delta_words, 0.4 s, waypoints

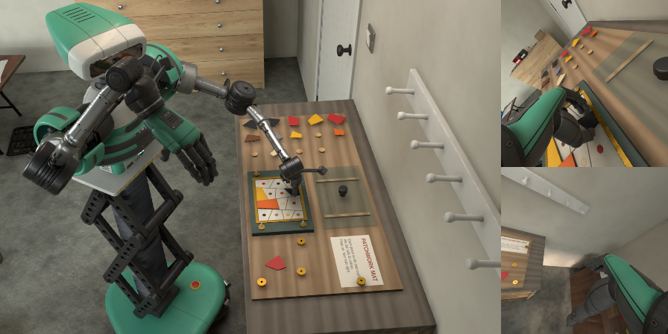R -152 680 784, 0 100 0, 88 0 -47, 96, tips 15 -12 123, 21 106 124, 4 106 125, -13 107 122, -28 104 102. L 114 1270 1318, -1 100 1, -8 1 -100, 37, tips 15 -21 124, 23 -72 125, 6 -73 125, -10 -41 66, -22 -39 59. Base. Camera 1319, -2 66 75, 100 4 0

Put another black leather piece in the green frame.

R right 0 tipaway 0 L left 1 up 7 away 1 tipaway 0 open 19t500511500i500489500m500489500r500500499l500500499 B500500499
